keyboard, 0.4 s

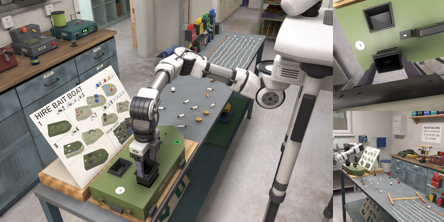R -76 650 669, 0 100 1, 45 -1 90, 69. Base. Camera 790, -1 55 84, 100 2 0

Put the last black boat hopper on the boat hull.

> d2 f8 w1 x6
